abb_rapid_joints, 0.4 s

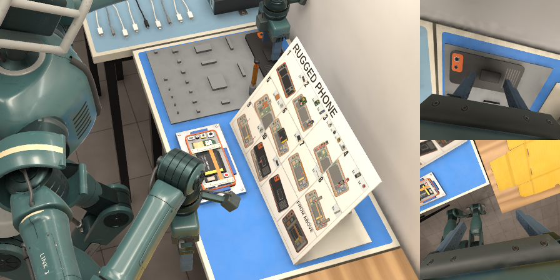R joints 105 82 -77 129 -69 110 -129, 300 -328 254, 0 0 -100, 0 -100 0, 110. L joints 81 31 -84 42 84 -84 19, 620 337 48, 0 0 -100, 15 -99 0, 62. Torso joints 354. Base. Camera 233 -949 1360, 11 60 -79, 99 -14 2
T_ROB_R: MoveAbsJ [105.5,81.7,-76.6,128.8,-69.3,110.5,-128.9], vmax, fine, tool0;
T_ROB_R: g_MoveTo 110.0;
T_ROB_L: MoveAbsJ [80.7,31.0,-84.4,41.6,84.1,-84.4,19.3], vmax, fine, tool0;
T_ROB_L: g_MoveTo 62.0;
Set_torso [353.7];
Set_base [0.0,0.0,0.0];

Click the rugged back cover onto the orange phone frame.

T_ROB_L: MoveAbsJ [79.0,29.9,-84.1,39.5,83.9,-83.1,18.3], vmax, fine, tool0;
T_ROB_L: g_MoveTo 54.0;
